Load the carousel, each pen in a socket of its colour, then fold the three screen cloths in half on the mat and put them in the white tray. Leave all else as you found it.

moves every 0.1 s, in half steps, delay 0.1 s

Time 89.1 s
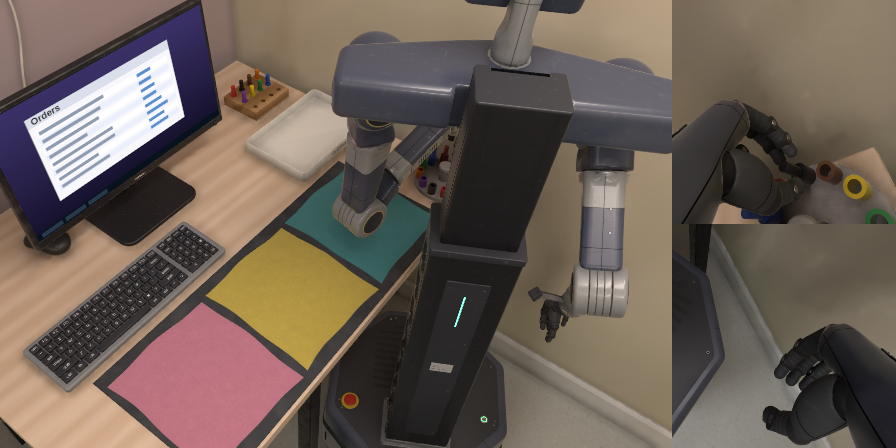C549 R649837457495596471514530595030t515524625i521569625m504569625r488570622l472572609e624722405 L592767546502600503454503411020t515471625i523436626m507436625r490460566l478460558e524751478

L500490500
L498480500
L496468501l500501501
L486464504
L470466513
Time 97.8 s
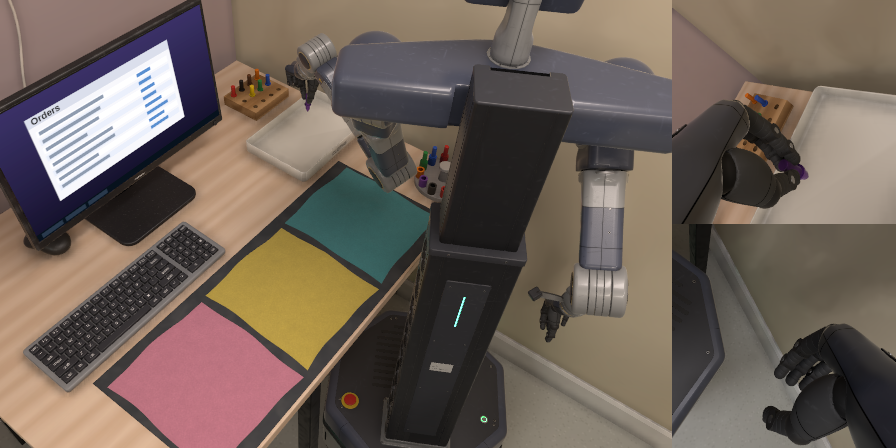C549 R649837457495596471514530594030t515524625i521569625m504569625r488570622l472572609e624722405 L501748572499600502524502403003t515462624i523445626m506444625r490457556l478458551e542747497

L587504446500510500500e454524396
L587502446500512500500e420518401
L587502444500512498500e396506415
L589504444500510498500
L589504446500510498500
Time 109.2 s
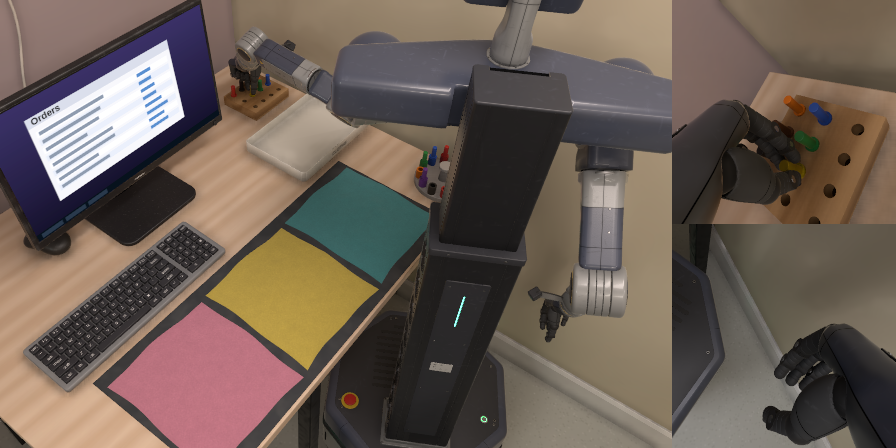C549 R648837457495596471514530594030t515524625i521569625m504569625r488570622l472572609e624722405 L456769612500600500531500405005t515464626i524445626m507443626r490459566l478461559e521724538

Lt501486495i499504498m499505497r500500497l501500497
Lt501486495i499505498m500506497
Li499506498r500500497
Lt501488496m500507497r500500497l501500498
Ll501499498
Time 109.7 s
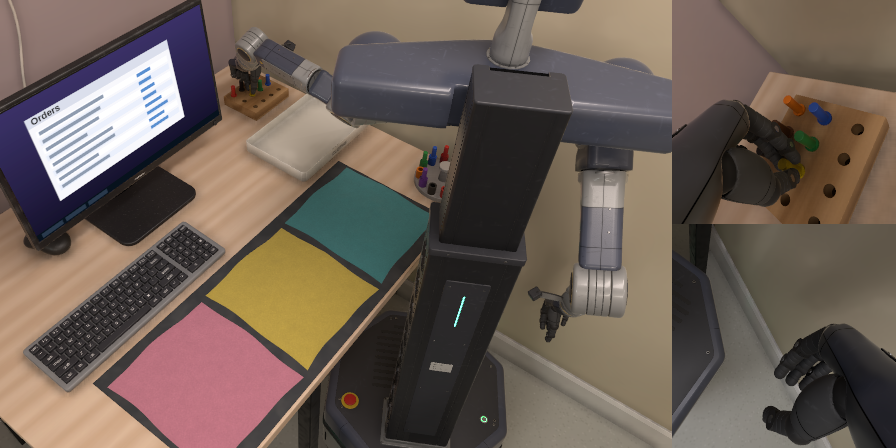C549 R648837457495596471514530594030t515524625i521569625m504569625r488570622l472572609e624722405 L456769612500600500531500405002t515461624i524445626m506442626r490460563l479460556e521724538

Lr500500497l500500498
Ll500500498
hold
Lr500499497l500499498
hold
L501496496
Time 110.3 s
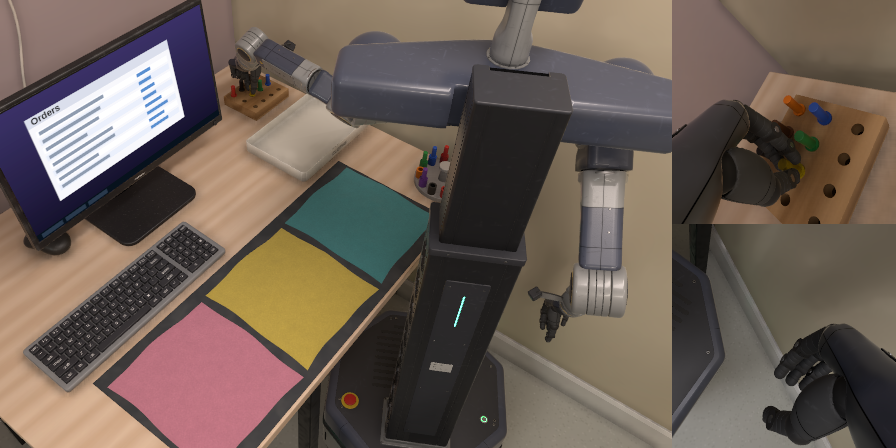C549 R648837457495596471514530594030t515524625i521569625m504569625r488570622l472572609e624722405 L456769612500600500531500405002t515461624i524445626m506443626r490459558l478459552e521724538

Lr500499498l500499499
hold
hold
L500494498
L500490498
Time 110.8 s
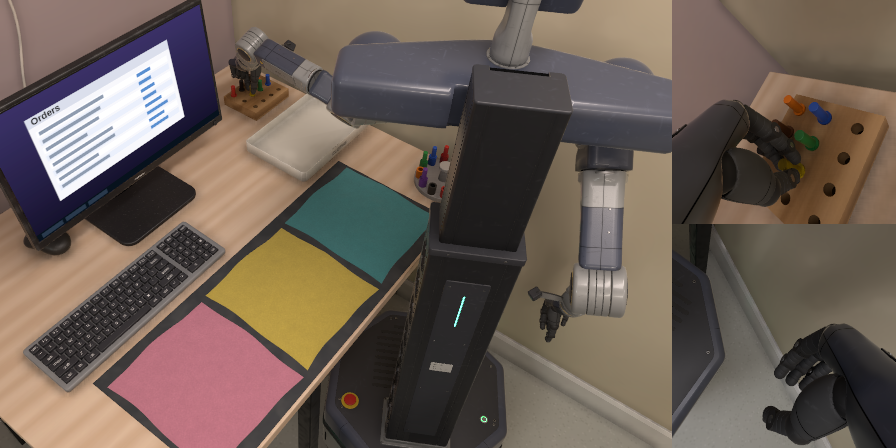C549 R648837457495596471514530594030t515524625i521569625m504569625r488570622l472572609e624722405 L456769612500600500531500405002t515461624i524445626m506443626r490458556l478458551e521724538

L502480498
L502472498
L500462500e504484512
L502456500
L506448497
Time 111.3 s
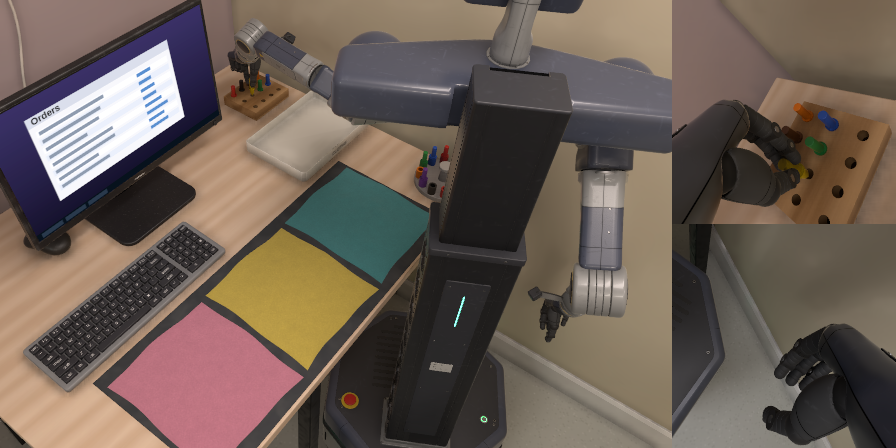C549 R648837457495596471514530594030t515524625i521569625m504569625r488570622l472572609e624722405 L456761612500600500531500405002t515461624i524445626m506443626r490458556l478458551e522722540

L511446490
L525452478
L543464465
L558476455
L567482447t501489496i498506497r500499500e556530469
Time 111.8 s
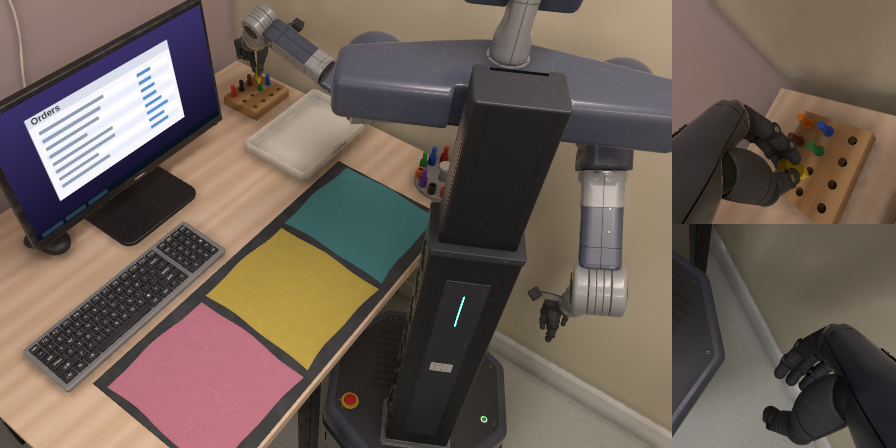C549 R648837457495596471514530594030t515524625i521569625m504569625r488570622l472572609e624722405 L463750606499600500531500405002t515461624i524445626m506443626r490458556l478458551e527723539

L575488446500502498500e557532463
L579492446e554534455
L583496449498504500500
L588498450500506500500
L592500452500508498500
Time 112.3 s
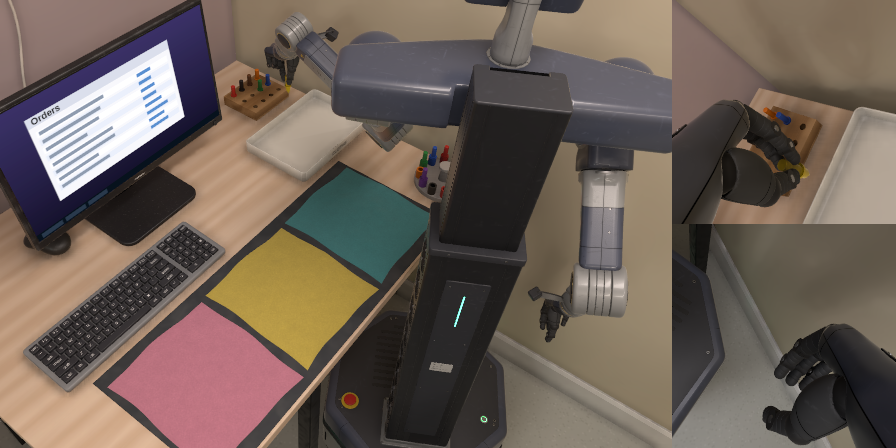C549 R648837457495596471514530594030t515524625i521569625m504569625r488570622l472572609e624722405 L485748593499600501529501404002t515461624i524445625m506443626r490457556l478458551e542732527

L592502452500508498500
L592504452500508500500e529532423
L592502452500508500500
L592502454500508498500
L592502454500508498500
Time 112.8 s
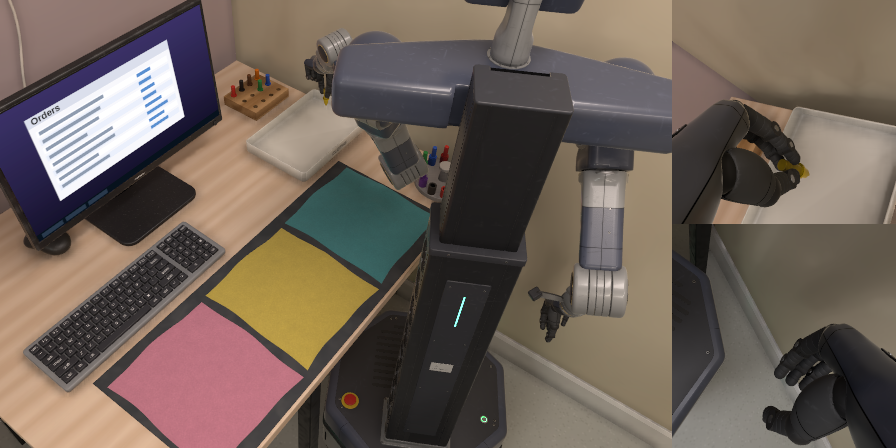C549 R649837457495596471514530594030t515524625i521569625m504569625r488570622l472572609e624722405 L510748580499600502522502403002t515461624i524445625m506443626r490457556l478458551e550742506

L592502454500508500500
L592502454498508500500
L592504452498506498500
L592504454500506498500
L590502454500508500500
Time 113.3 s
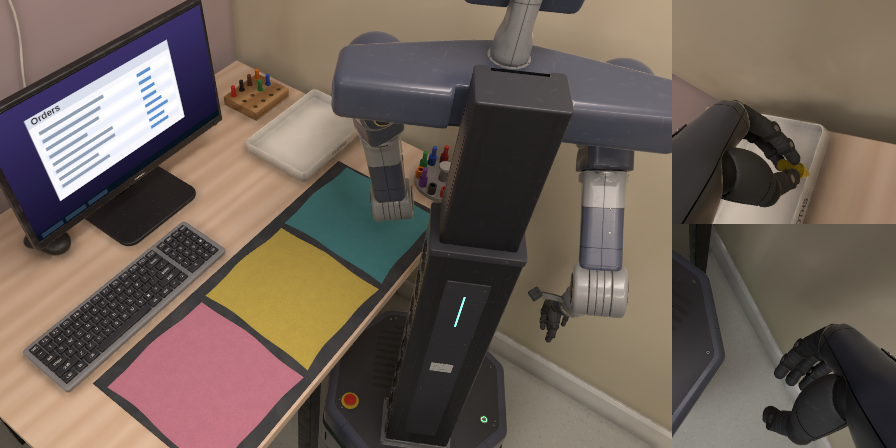C549 R649837457495596471514530595030t515524625i521569625m504569625r488570622l472572609e624722405 L535749567499600502516502401002t515461624i524445625m506443626r490457556l478458551e543749485

L592502454500508500500
L592502454500508498500
L590502454500508498500
L590502454500508500500
L592502454500508500500m500508496e517498491
